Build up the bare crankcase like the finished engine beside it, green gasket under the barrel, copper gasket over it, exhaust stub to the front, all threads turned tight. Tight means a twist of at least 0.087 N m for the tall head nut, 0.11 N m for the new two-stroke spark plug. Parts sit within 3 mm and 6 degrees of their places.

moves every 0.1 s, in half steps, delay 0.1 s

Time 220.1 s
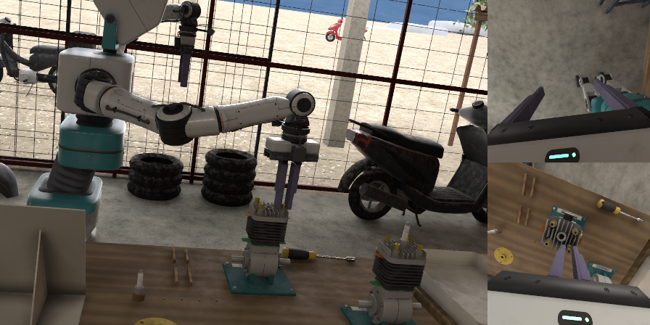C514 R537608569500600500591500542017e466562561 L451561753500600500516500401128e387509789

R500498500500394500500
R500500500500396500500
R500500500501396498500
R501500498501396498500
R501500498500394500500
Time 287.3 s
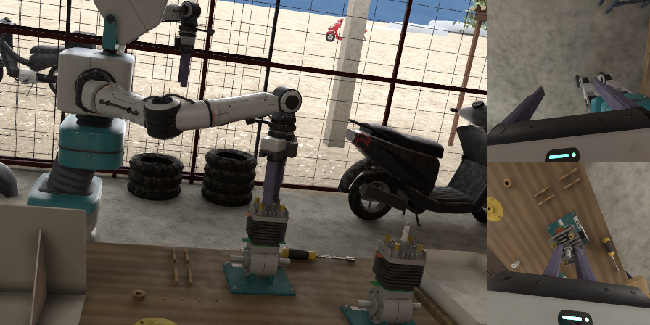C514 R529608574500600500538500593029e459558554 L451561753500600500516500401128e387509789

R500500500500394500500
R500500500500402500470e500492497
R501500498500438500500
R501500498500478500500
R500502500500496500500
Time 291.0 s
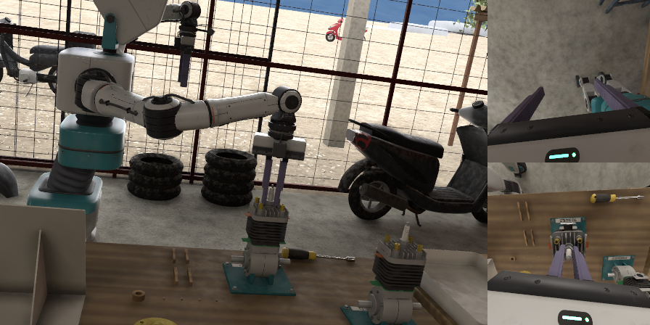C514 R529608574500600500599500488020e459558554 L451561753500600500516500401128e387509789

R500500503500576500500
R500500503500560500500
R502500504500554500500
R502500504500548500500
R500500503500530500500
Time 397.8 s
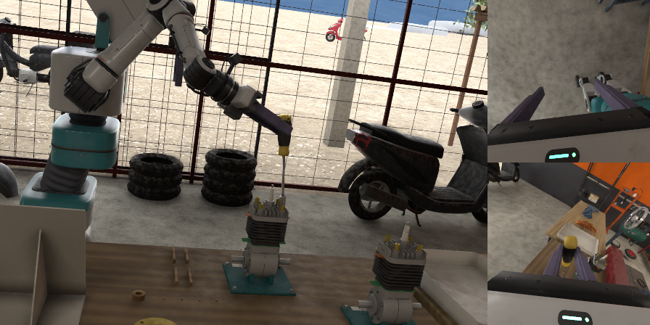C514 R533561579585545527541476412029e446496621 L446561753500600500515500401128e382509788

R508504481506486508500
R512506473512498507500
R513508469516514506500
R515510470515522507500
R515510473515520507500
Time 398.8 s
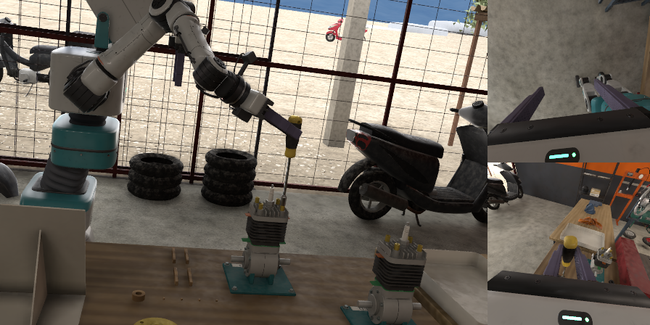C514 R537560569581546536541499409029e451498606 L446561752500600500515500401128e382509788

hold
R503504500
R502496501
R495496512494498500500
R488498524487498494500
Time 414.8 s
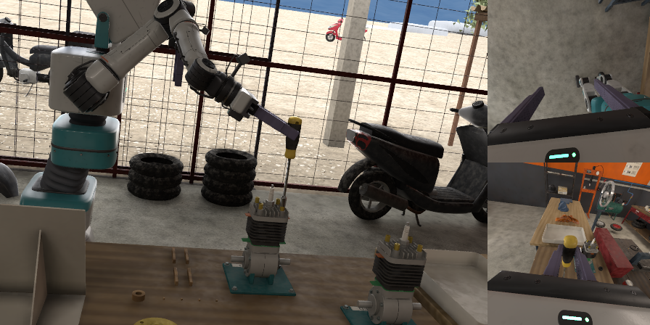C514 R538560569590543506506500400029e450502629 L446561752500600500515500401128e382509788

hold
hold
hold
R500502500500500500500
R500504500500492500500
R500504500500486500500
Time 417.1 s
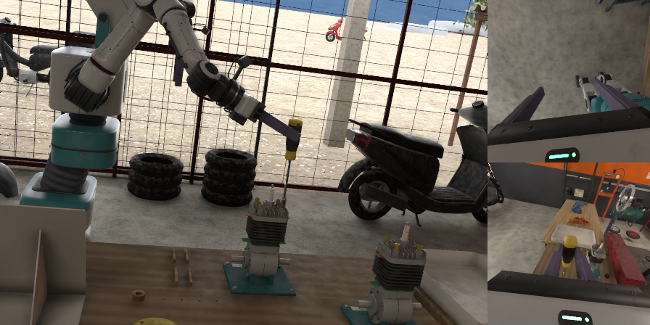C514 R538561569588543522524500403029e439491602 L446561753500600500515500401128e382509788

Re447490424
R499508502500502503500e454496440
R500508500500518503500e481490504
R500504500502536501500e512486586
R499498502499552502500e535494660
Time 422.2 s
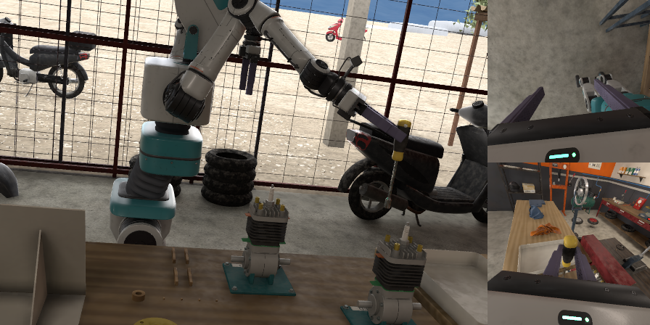C514 R605553571587544476473500404029e498489634 L511561763500600500516500401128e446509799

hold
hold
hold
hold
hold
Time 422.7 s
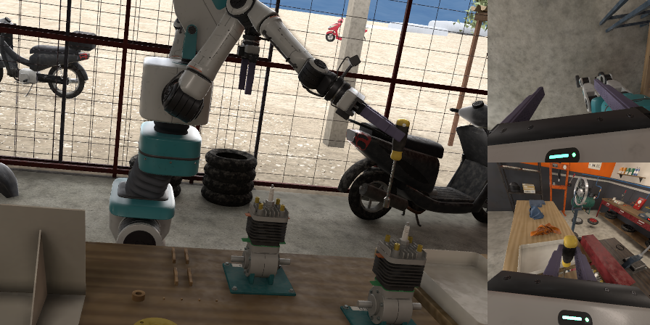C514 R604553571587544476473500404029e498489634 L510561763500600500516500401128e446509799

B494500500
B482500500
B468500500
B456500500
B447500500
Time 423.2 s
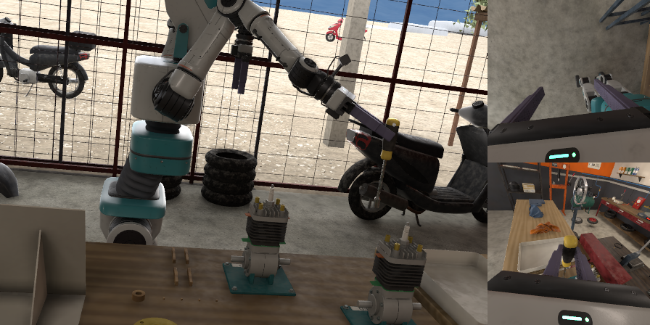C514 R594553569587544476473500404029e490489632 L501561761500600500516500401128e438509797

B442500500
B442500499
B445500499
B452500500
B462500500
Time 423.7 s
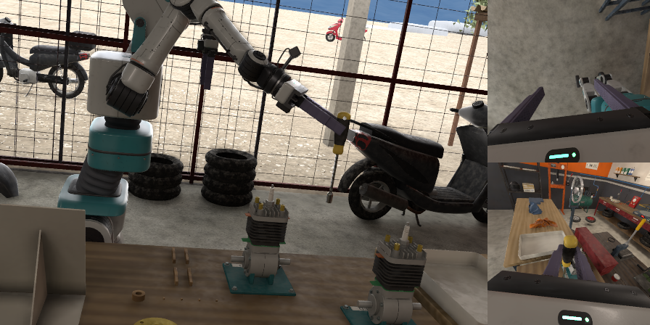C514 R563553564587543476473500404029e460489627 L470561756500600500516500401128e408509792

B475500500
B489500500
hold
hold
hold
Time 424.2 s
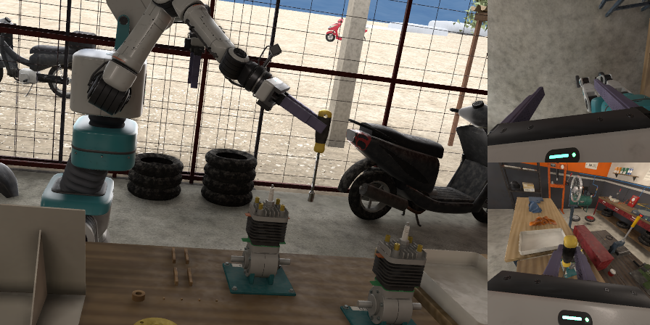C514 R554553563587544476473500404029e448489625 L461561755500600500516500401128e396509790

hold
hold
hold
R512512510514504499500e512506505
R522522521531510497500e524514509
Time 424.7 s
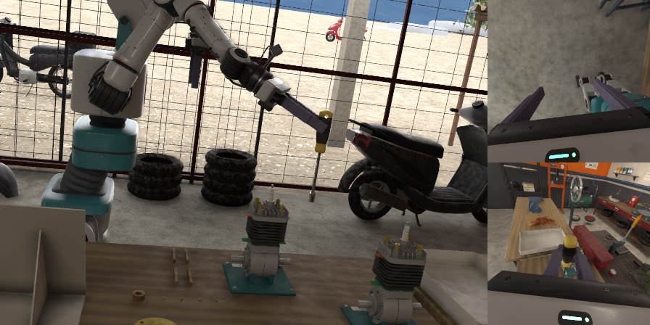C514 R554553563587544476473501404029e448489626 L461561755500600500516500401128e396509791

R528530529539514497500e528518510
R530536533544516498500e528518508
R532544537552520500500e533522510
R533550538557524501500e536526510
R532554543558526502500e535526506
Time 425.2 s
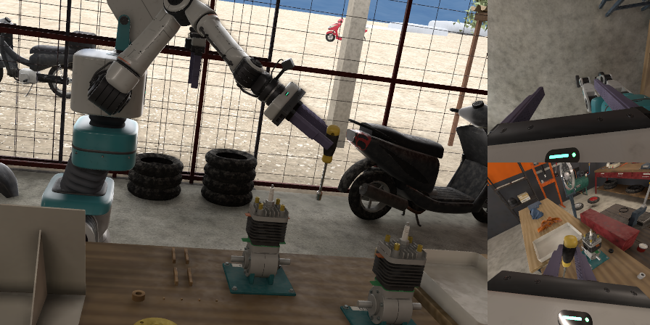C514 R563564572584552483459541419029e456493628 L461561755500600500516500401128e396509791

R529558543559528505500e535530511
R525560542557530506500e537534513
R524562543557532506500e535536514
R519566545556534508500e532532509
R515568544553536511500e531536513
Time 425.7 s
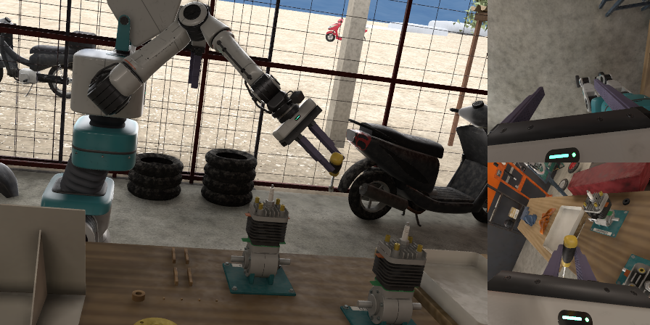C514 R570581584577563492438571466029e466502631 L461561755500600500516500401128e396509791

R512568542553538511500e529536509
R509570542552540513500e529540512
R505572541551542514500e529544519
R502572541548542514500
R499572541545544515500
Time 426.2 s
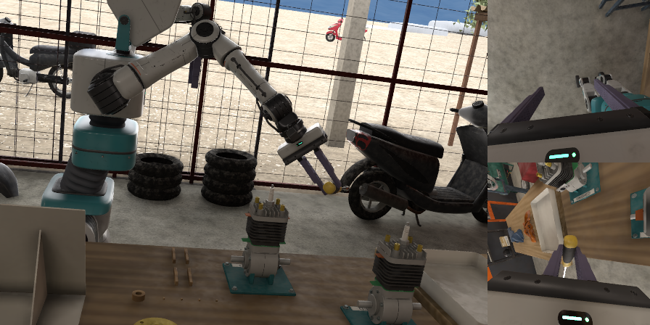C514 R573601595566575498428564526029e474513635 L461561755500600500516500401128e396509791

R496574539544546516500
R493574539543548518500
R491574539541550519500
R487572537537552518500
R483572535535552517500e515540507
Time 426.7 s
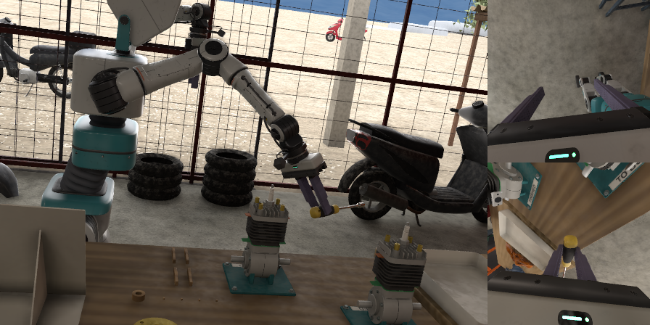C514 R571622606553585503444532576029e480525638 L461561755500600500516500401128e396509791

R483568533533548517500e513538503
R484562528528544516500e510538506
R484554526522540514500e508534509
R485548521517534511500e506532508
R490550512510520506500e508530499
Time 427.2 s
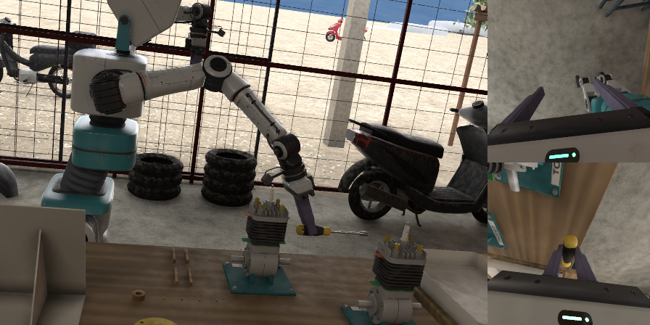C514 R566640614541591505480503598029e483536641 L461561755500600500516500401128e396509791

R496556505e512534492
R500556500e512534489
R501550498e508538496
R501540498e505538504
R500532500
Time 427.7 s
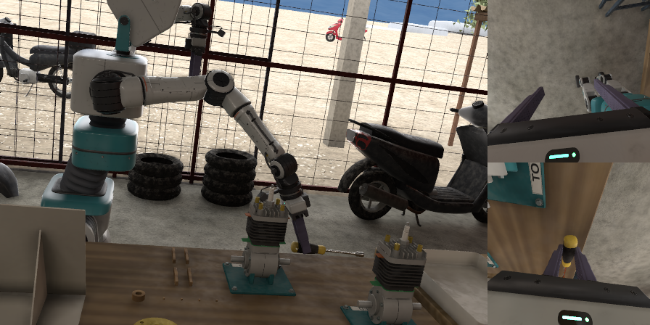C514 R566654615539592506485500599029e486546640 L461561755500600500516500401128e396509790

R500518500
hold
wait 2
R500502500
R500506500
R500508500500502500500
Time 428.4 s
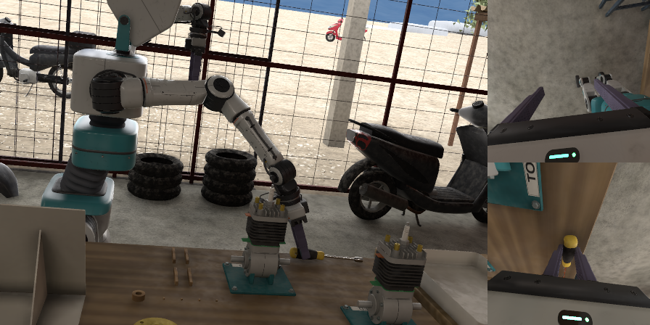C514 R566658615539592506485500599029e486551640 L461561755500600500516500401128e396509791

R500506500
R500504500
hold
hold
R500500500
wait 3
R500500500500500500521
hold
hold
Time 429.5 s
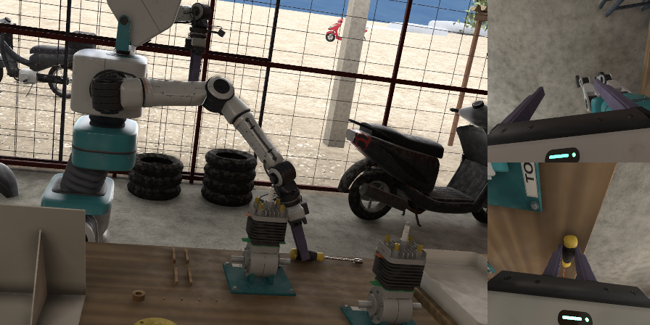C514 R566659615539592506486500599029e486551640 L461561755500600500516500401128e396509790

hold
hold
hold
R500496500
R502482501
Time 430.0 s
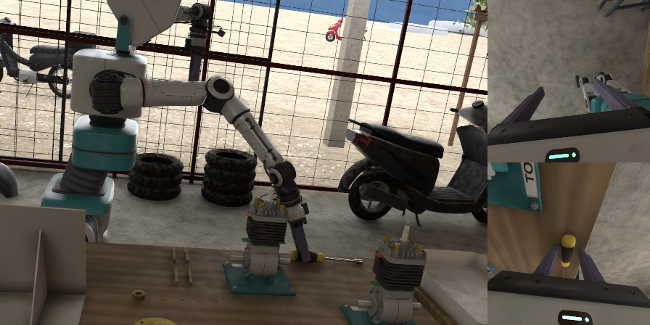C514 R566659615539592506486500599050e486551640 L461561755500600500516500401128e396509790

R502464501
R503442500
R506424502499500504500
R512416502498500512500e493466502
R517420504497498516500
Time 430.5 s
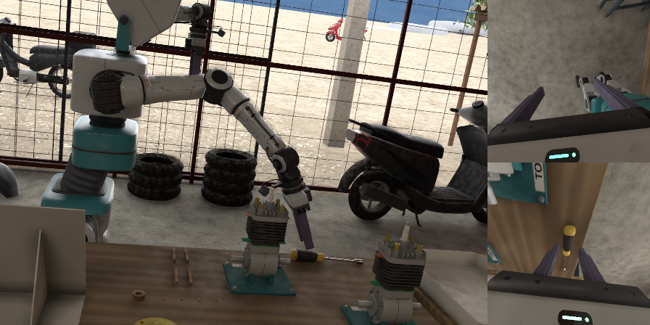C514 R566646615538592505486500599050e484545643 L461561755500600500516500401128e396509790

R521432502498500521500
R519446503498500521500
R513462500497500516500
R510474501499500510500
hold
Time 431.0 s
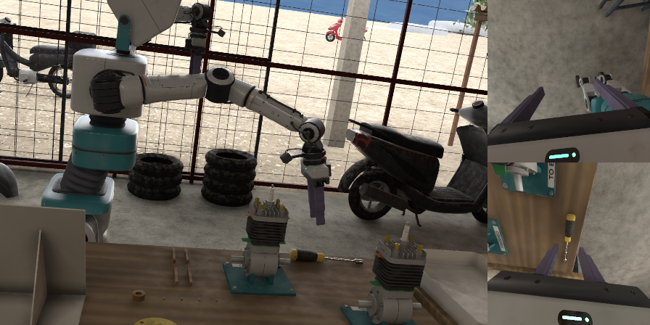C514 R571629616522598503486501599050e487544637 L461561755500600500516500401128e396509791

R502498501500500500500
hold
hold
hold
hold
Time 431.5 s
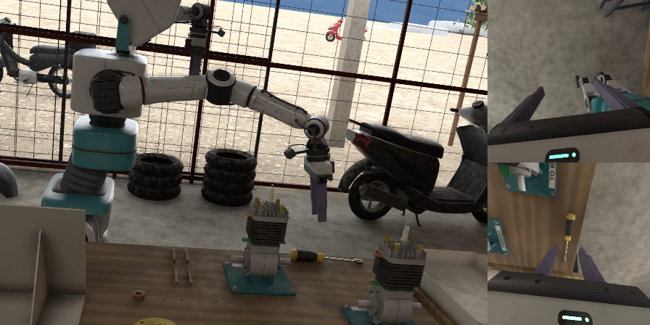C514 R572627616520598502486500599050e487545635 L461561755500600500516500401128e396509791

R500500500
hold
hold
hold
hold
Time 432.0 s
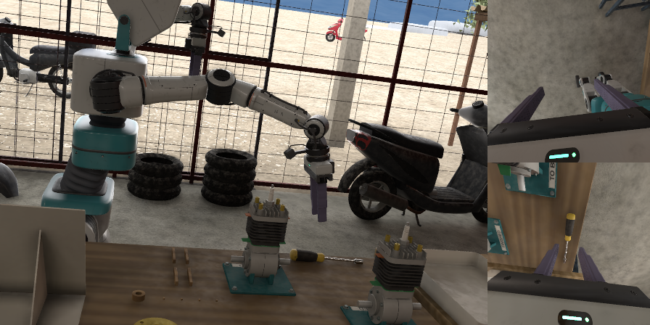C514 R572627616520598503486500599050e487545635 L461561755500600500516500401128e396509791

hold
hold
hold
hold
hold
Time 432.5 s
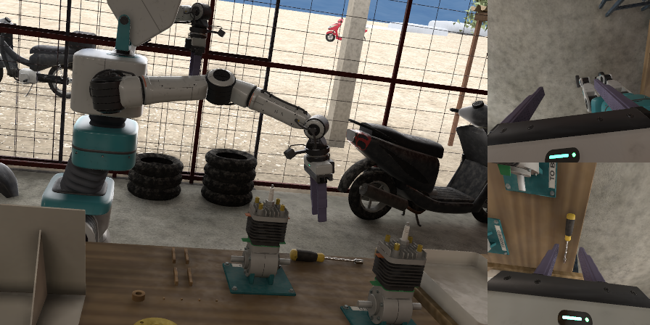C514 R572627616520598503486500599050e487545635 L461561755500600500516500401128e396509791

done
